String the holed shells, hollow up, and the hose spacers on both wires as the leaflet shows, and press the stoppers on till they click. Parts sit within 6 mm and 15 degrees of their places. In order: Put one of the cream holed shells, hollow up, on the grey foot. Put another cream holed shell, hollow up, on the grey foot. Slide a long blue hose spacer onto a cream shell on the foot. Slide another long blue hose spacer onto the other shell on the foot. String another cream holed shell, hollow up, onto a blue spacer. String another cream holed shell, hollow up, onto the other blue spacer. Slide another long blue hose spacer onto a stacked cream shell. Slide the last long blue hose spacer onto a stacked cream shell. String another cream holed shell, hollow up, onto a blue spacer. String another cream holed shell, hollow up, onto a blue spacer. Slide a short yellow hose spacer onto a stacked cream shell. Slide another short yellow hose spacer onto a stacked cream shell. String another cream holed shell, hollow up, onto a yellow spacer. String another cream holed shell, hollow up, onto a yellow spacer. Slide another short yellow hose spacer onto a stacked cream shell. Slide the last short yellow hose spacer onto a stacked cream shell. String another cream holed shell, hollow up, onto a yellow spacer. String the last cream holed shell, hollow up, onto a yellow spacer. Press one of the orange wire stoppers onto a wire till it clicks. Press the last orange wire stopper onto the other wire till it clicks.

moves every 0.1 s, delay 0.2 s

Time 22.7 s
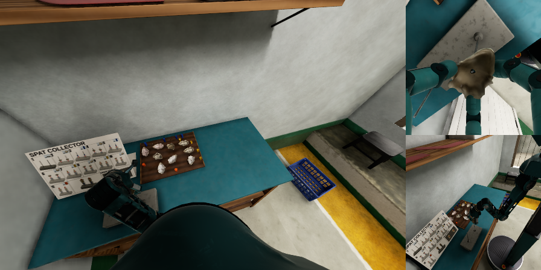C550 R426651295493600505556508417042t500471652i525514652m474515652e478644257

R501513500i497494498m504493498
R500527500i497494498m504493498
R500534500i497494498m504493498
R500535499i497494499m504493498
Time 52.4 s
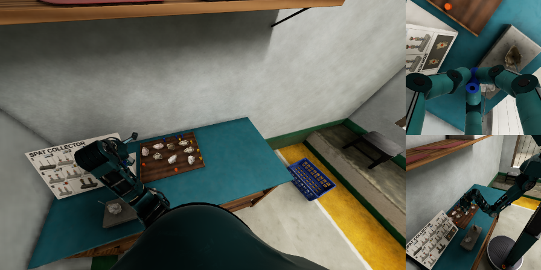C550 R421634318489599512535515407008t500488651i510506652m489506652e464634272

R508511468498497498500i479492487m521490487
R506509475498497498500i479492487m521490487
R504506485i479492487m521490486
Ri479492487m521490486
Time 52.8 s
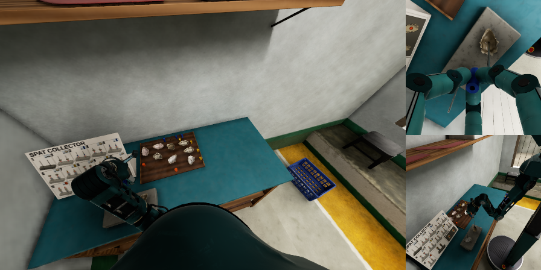C550 R425640301491599508540511409008t500488651i510506652m489506652e469640262

Ri479492487m521490486
Ri479492487m521490486
Ri479492487m521490487
R500506500i479492487m521490487
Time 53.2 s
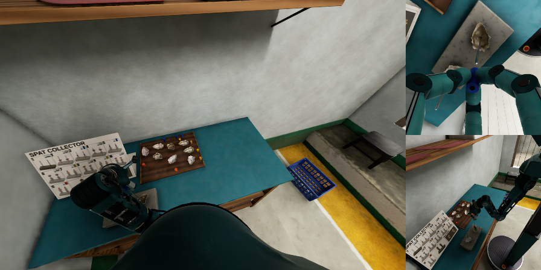C550 R426642297493599507541510409008t500488651i510506652m489506652e470641260

R501513500i479492487m521490487
R501513500i479492487m521490486
R501510500i479492487m522490486
R500507500i479492487m522490486
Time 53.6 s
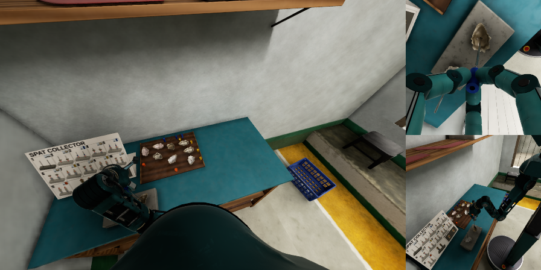C550 R426644297493599507541509409008t500488651i510506652m489506652e472642259

R500506500i479492487m521490486
R500504500i479492487m521490486
Ri479492487m521490486
Ri479492487m522490486
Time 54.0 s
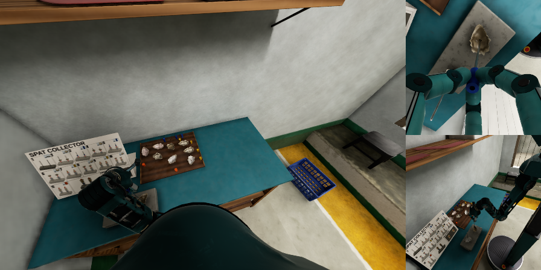C550 R426648297493599507541509409008t500488651i510506652m489506652e475643258

Ri479492487m521490486
R500500500i479492487m521490486
R500512500i479492487m521490486
R500528500i478492487m522490486
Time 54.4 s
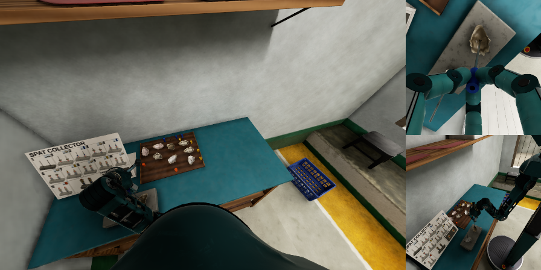C550 R426648297493599507541509409008t500488651i510506652m489506652e475643258

R501537500i478493487m522490486
R500538500i478493487m521490486
R500538500i479493487m522490486
R500537500t500510495i482493489m519492489
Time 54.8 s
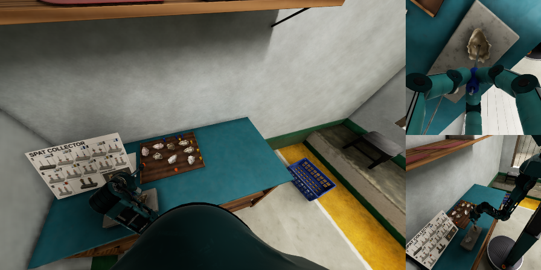C550 R426660297493600507541509409008t500488651i510506652m489506652e482646254

R500526500t500504498i492497496m508496496
R501513500t500499500i501500500m499500500
Rt500499500
R500501500t500499500i501501500m499501500
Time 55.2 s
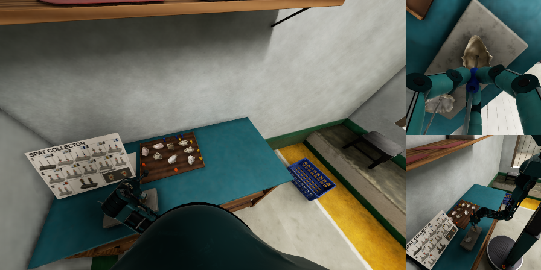C550 R426673297493600507541509409009t500487652i511506652m488507652e489648250

Rt500498500i501501500m499501500
Rt500496499i503502499m497502499
hold
Rt500498500i503502500m498501500
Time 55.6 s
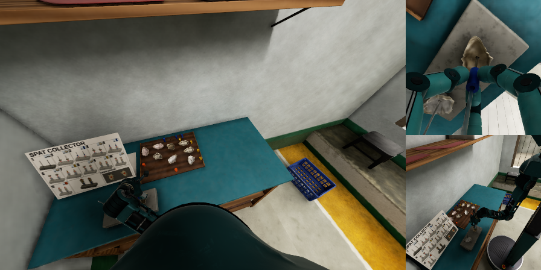C550 R426674297493599507541509409014t500485652i513507652m486508653e490648250

Rt500499501
R500494500i502501501m499501501
R500481500t500499501
R500468500
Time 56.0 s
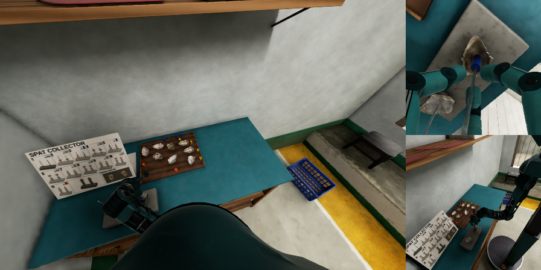C550 R426674297493599507541509409020t500482652i516509652m484509652e490648250

R500458500
R500452501500500500500
R500448503
R501456513501502501500
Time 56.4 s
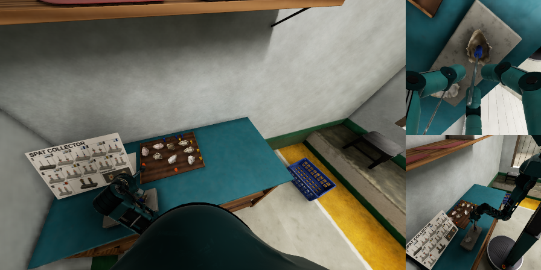C550 R426659297492599507541510409021t500481652i516509652m483510653e484647253

R503471532502506502500
R505486547502509502500
R505497552502509502500
R505503553503508503500
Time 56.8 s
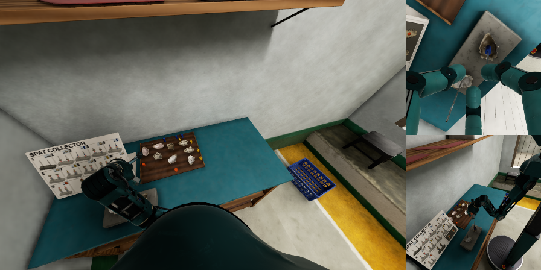C550 R427643306490599510535513407021t500481652i516509652m483510653e473641262

R504506553504508503500
R504507552504508503500
R504508552504507502500
R504509553504506502500
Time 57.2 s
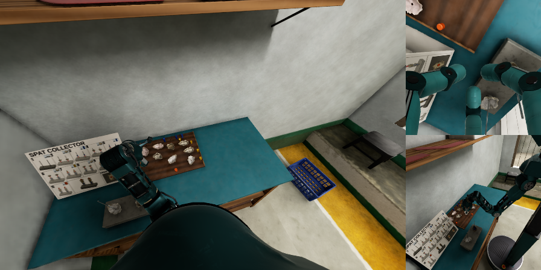C550 R429644329488598514523517404021t500481652i516509652m483510653e473638271

R505510553505505503500
R505510552505504503500
R504509552505504502500
R504509552505504502500
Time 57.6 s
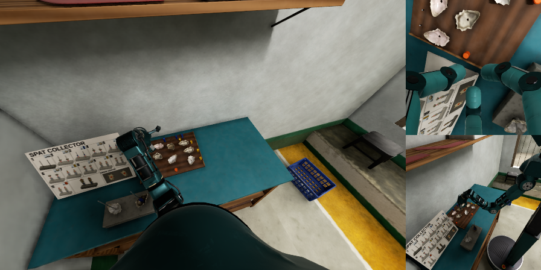C550 R431648352487597520514522404022t500481652i516510652m483510653e474635280

R504509552505504502500
R503509551505503502500
R503508550505502502500
R504507547505502501500
